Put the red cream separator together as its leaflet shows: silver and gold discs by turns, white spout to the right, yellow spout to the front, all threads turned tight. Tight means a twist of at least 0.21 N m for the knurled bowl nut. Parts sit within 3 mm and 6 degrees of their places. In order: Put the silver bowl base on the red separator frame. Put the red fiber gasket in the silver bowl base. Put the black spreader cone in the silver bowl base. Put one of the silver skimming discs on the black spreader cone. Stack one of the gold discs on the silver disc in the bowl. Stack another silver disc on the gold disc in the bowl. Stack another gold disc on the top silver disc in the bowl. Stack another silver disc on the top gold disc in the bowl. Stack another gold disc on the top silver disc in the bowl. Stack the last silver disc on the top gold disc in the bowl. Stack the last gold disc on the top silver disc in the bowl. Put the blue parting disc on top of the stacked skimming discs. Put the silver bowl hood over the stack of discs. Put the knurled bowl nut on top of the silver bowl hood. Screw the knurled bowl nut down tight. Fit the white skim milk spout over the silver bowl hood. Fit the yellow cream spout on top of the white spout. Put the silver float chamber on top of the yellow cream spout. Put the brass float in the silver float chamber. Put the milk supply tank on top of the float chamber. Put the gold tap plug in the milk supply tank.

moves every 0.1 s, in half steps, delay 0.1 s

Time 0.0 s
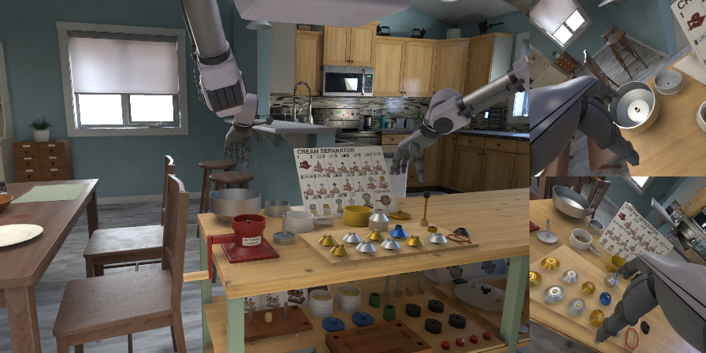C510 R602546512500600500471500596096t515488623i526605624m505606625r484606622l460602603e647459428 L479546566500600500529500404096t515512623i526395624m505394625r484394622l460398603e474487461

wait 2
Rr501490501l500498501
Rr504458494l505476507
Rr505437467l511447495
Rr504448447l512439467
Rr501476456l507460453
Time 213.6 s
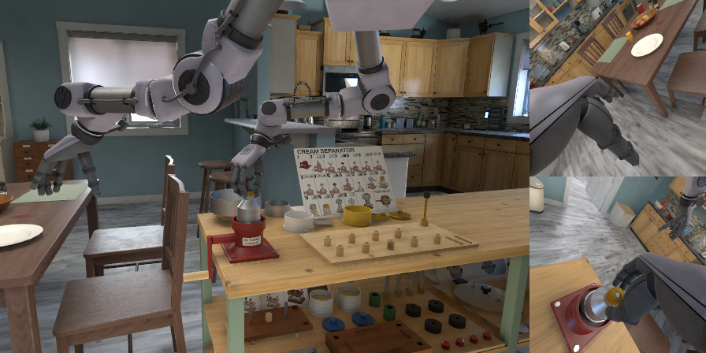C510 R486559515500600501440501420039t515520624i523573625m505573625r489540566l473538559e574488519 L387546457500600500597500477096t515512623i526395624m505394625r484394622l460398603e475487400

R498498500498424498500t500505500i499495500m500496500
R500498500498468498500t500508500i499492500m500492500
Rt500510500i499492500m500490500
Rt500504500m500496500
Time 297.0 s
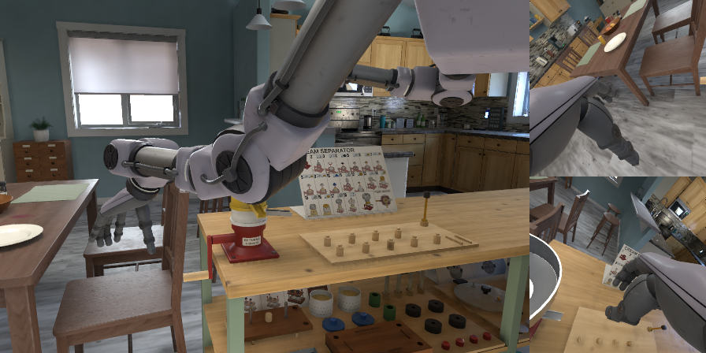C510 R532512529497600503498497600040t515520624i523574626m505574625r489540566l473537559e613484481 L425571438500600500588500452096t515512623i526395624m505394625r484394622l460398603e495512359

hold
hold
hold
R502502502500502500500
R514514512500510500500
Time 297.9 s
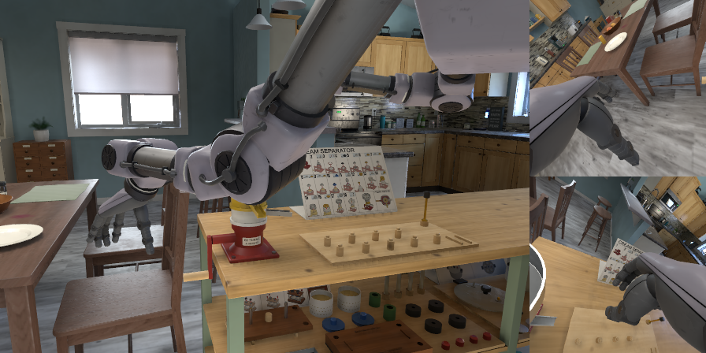C510 R537518534498600504512497599040t515520624i523574626m505574625r489540566l473537559e612488479 L425571437500600500588500453096t515512623i526395624m505394625r484394622l460398603e495512359

R591574563504554498500
R594572559504550498500
R598568558504546498500
R604566555503542496500
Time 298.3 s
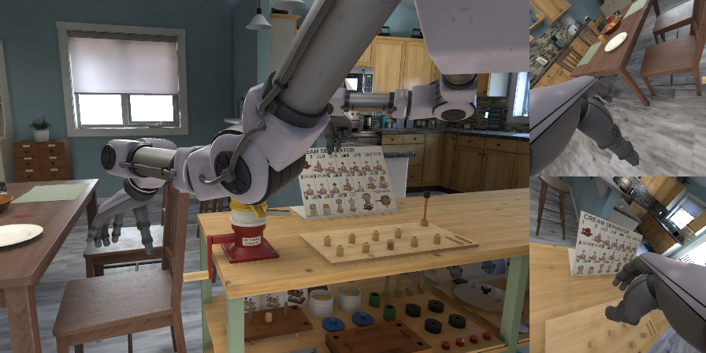C510 R554533546500600505548495588040t515520624i523574626m505574625r489540566l473537559e612492476 L425571437500600500588500453096t515512623i526395624m505394625r484394622l460398603e495512359

R607562553503536496500
R609556549503528496500
R613554546504522498500
R618550544506516497500
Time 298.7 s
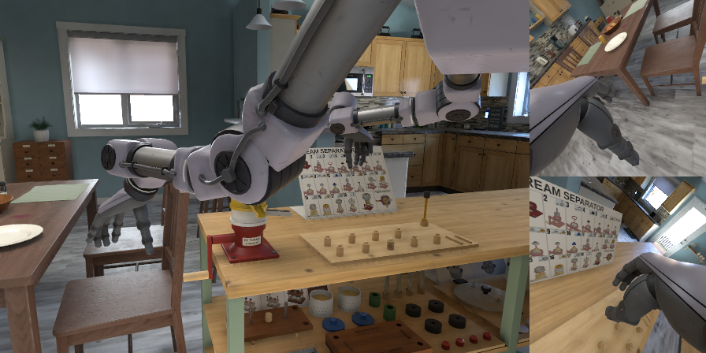C510 R576546557505600506568492573040t515520624i523574626m505574625r489540566l473537559e614492475 L425571437500600500588500453096t515512623i526395624m505394625r484394622l460398603e495512359

R620546541503508496500
R622540537503500496500
R625536533503494496500
R626528526504484498500
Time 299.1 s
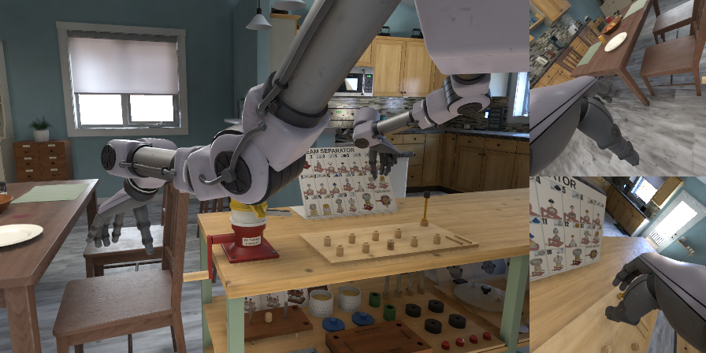C510 R601556565508599507573489568040t515520624i523574626m505574625r489540566l473537559e620487475 L425571437500600500588500453096t515512623i526395624m505394625r484394622l460398603e495512359

R632526522504476498500
R633520518504468498500
R629516512504464498500
R599512506502468498500
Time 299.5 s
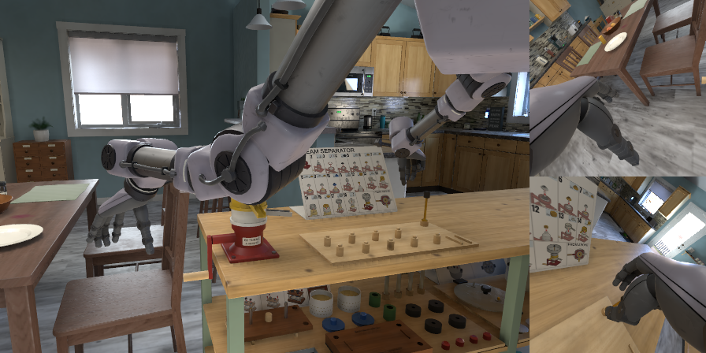C510 R628561570508599511562486577040t515520624i523574626m505574625r489540566l473537559e628477475 L425571437500600500588500453096t515512623i526395624m505394625r484394622l460398603e495512359

R571512501502476498500
R536508499502486500500
hold
hold
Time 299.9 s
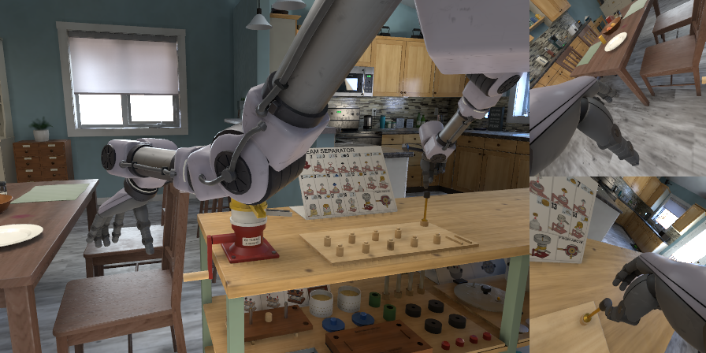C510 R643564570507599513547485587040t515520624i523574626m505574625r489540566l473537559e632477472 L425571437500600500588500453096t515512623i526395624m505394625r484394622l460398603e495512359

R500500500
hold
hold
R500508500
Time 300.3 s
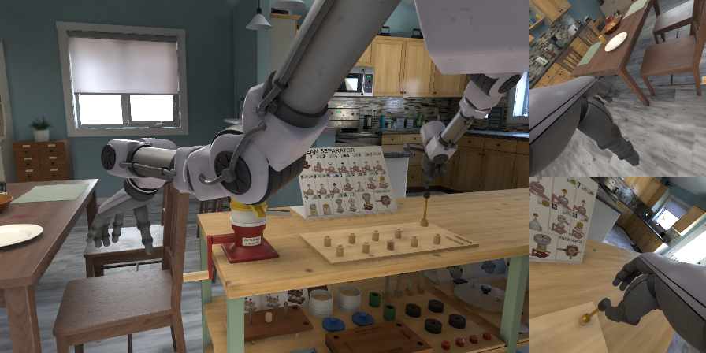C510 R643563570507599514547484587040t515520624i523574626m505574625r489540566l473537559e632476472 L425571437500600500588500453096t515512623i526395624m505394625r484394622l460398603e495512359

R502520500
R502534500
R500540500
R498540500
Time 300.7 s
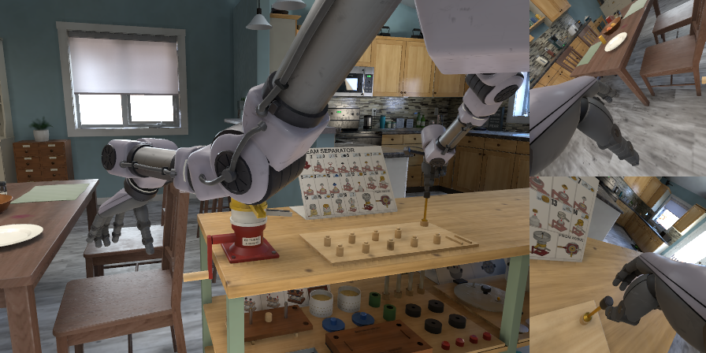C510 R644567570507599514547485587040t515520624i523574626m505574625r489540566l473537559e631483470 L425571437500600500588500453096t515512623i526395624m505394625r484394622l460398603e495512359

R498534500
R500522498
R500508500
hold
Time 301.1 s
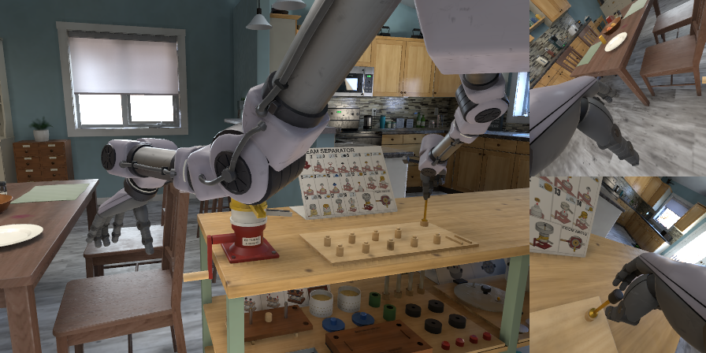C510 R643574570507599514547485587040t515520624i523574626m505574625r489540566l473537559e624493469 L425571437500600500588500453096t515512623i526395624m505394625r484394622l460398603e495512359

Rt500502500i500497500m500499500
Rt500505500i499494500m500495500
hold
Rt500505500i499494500m500496500
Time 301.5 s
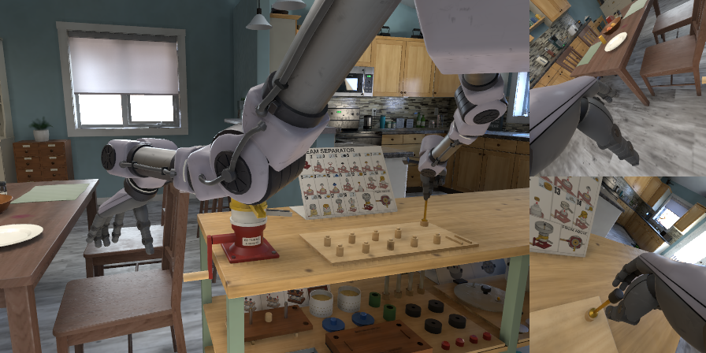C510 R643574570507599514547485587036t515521624i523571626m505573625r489540566l473537559e624494469 L425571437500600500588500453096t515512623i526395624m505394625r484394622l460398603e495512359

Rt500504500i499494500m500495500
Rt500504500i499494500
Rt500504500i499494499m500495500
Rt500504500i499494499m500495500
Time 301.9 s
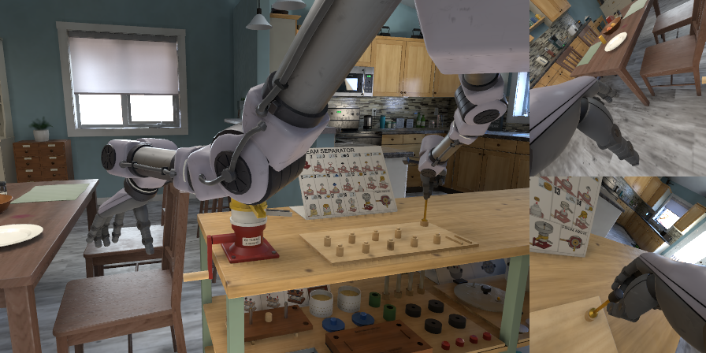C510 R643574570507599514547484587024t515527624i522564626m505567625r489540566l473537559e624494469 L425571437500600500588500453096t515512623i526395624m505394625r484394622l460398603e495512359

Rt500504500i499494500m500495500
Rt500499500i500501500m500495500
Ri500501500m500495500
Rt501503499i500497499m500500499
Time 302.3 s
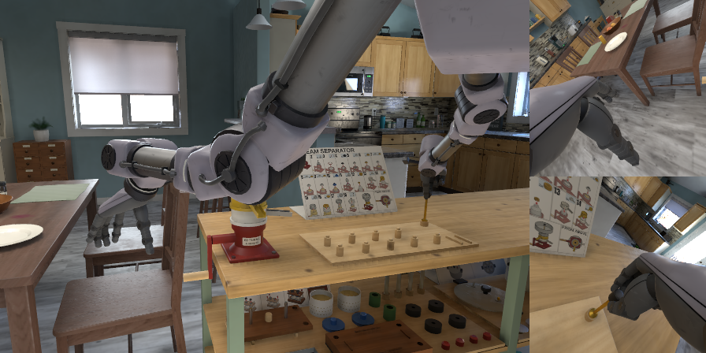C510 R643574570507599514547484587018t514528625i522560626m505561625r489540566l473537559e624493469 L425571437500600500588500453096t515512623i526395624m505394625r484394622l460398603e495512359

Rt501510498i499493499m500499499r500500499l500500499
Rt501514497i499492498m500498498r500500497l500500497
Rt501514497i499492498m500496499
Rm500495498r500500497
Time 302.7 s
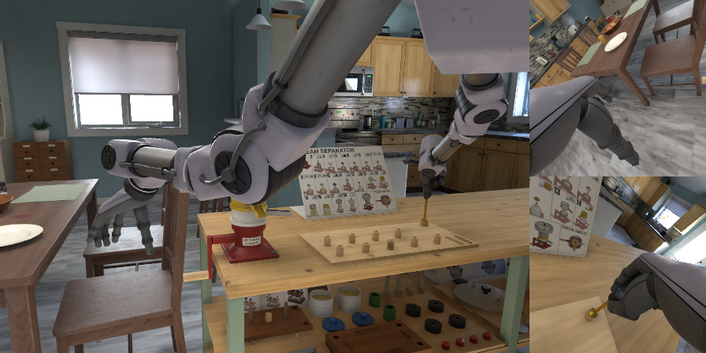C510 R644574570507599514547484587016t515530624i522560626m505561625r489540565l473538558e624493469 L425571437500600500588500453096t515512623i526395624m505394625r484394622l460398603e495512359

Ri499491497r500500497l500500498
Rl500500498
Rt502513496r500500497l500500498
Rm500495498r500500497l500500498
Rt502514496l500501498
R500500498i499491497r500501497l500501498
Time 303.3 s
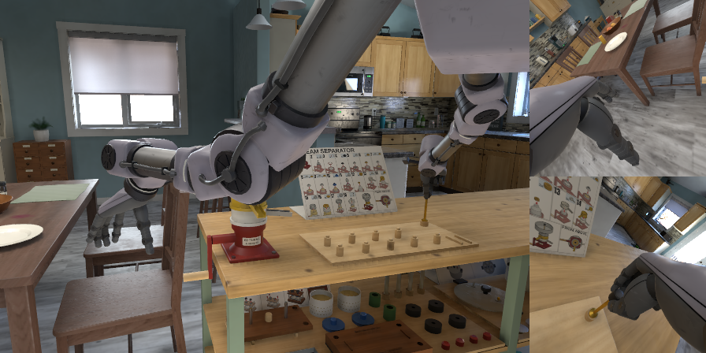C510 R643574570507599514547485587015t514530624i522560626m505560625r489540559l473537554e624493469 L425571437500600500588500453096t515512623i526395624m505394625r484394622l460398603e495512359

Ri499490497l500501498
Rt502515496m500494498
Rr500501499l500501499
Ri499490496
Rt502516495r500501499l500501499
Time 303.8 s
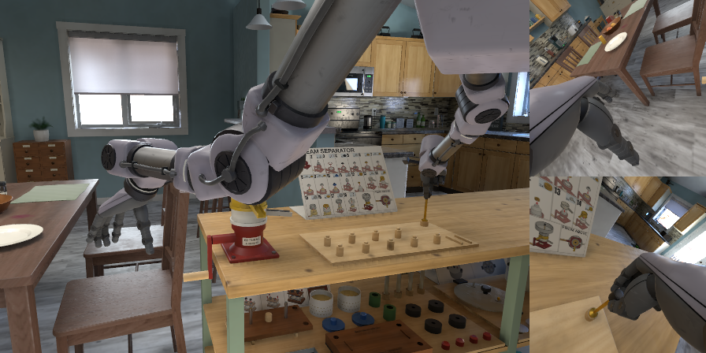C510 R643574570507599514547484587015t514530624i522559626m505560625r488542556l473539551e624493468 L425571437500600500588500453096t515512623i526395624m505394625r484394622l460398603e495512359

R502494500m500494497l500501499
R502482500t502517495i499490496
R502468500
R500462500i499489496
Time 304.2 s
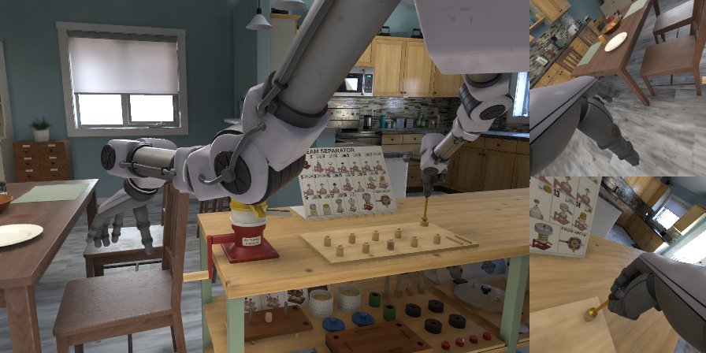C510 R644572570507599514547484587014t514530624i522559626m505560625r488543556l472540551e626491468 L425571437500600500588500453096t515512623i526395624m505394625r484394622l460398603e495512359

R478462503500502500500
R442464505500508500500
R408470506500512500500
R384472505498514500500
